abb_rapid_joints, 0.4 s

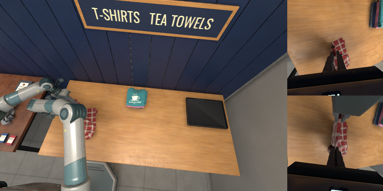R joints 110 -9 -114 85 -71 86 -95, 551 79 964, 6 -34 -94, 0 -94 34, 2. L joints 88 29 -84 82 -78 81 53, 675 79 965, -7 -34 -94, 1 -94 34, 13. Torso joints 681. Base. Camera 278 -496 1970, 47 2 -88, 10 -99 4
T_ROB_R: MoveAbsJ [110.4,-8.6,-113.9,84.8,-71.2,86.0,-95.0], vmax, fine, tool0;
T_ROB_R: g_MoveTo 2.5;
T_ROB_L: MoveAbsJ [87.7,28.6,-83.8,82.4,-77.7,80.9,52.7], vmax, fine, tool0;
T_ROB_L: g_MoveTo 12.8;
Set_torso [681.5];
Set_base [0.0,0.0,0.0];

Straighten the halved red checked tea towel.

T_ROB_R: MoveAbsJ [105.4,-14.3,-115.3,78.3,-73.4,80.5,-94.1], vmax, fine, tool0;
T_ROB_R: g_MoveTo 4.2;
T_ROB_L: MoveAbsJ [86.0,32.6,-88.0,83.0,-80.7,80.2,49.1], vmax, fine, tool0;
T_ROB_L: g_MoveTo 6.5;
Set_base [0.0,-0.1,0.0];
